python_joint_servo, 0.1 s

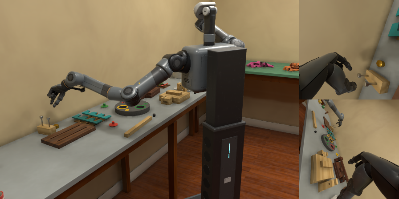R joints 127 9 141 108 -69 -106 -163, 506 -268 259, 52 25 -82, 15 91 38, 69, tips 17 -13 122, 29 101 125, 6 44 75, -13 40 67. L joints -8 57 33 78 30 -51 -17, 393 846 184, -8 58 -81, -94 -30 -13, 22, tips 17 -20 123, 26 -73 125, 6 -44 75, -13 -40 67. Torso joints 747. Base. Camera -1303 942 712, 88 -37 -31, -40 -92 -4
right.servo_j([2.215, 0.157, 2.454, 1.881, -1.203, -1.844, -2.852])
right.gripper.move(0.069)
right.move_thumb(0.017, -0.013, 0.122)
right.move_index(0.029, 0.101, 0.125)
right.move_middle(0.006, 0.044, 0.075)
right.move_ring(-0.013, 0.040, 0.067)
left.servo_j([-0.147, 0.988, 0.570, 1.353, 0.523, -0.882, -0.302])
left.gripper.move(0.022)
left.move_thumb(0.017, -0.020, 0.123)
left.move_index(0.026, -0.073, 0.125)
left.move_middle(0.006, -0.044, 0.075)
left.move_ring(-0.013, -0.040, 0.067)
torso.move(0.747)
base.move(0.000, 0.000, 0.000)

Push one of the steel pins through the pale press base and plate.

right.servo_j([2.214, 0.158, 2.453, 1.881, -1.204, -1.845, -2.852])
right.move_index(0.029, 0.104, 0.124)
right.move_ring(-0.013, 0.040, 0.066)
left.servo_j([-0.068, 0.989, 0.538, 1.219, 0.402, -0.822, -0.220])
left.move_thumb(0.017, -0.020, 0.124)
left.move_middle(0.006, -0.044, 0.076)
left.move_ring(-0.013, -0.040, 0.068)
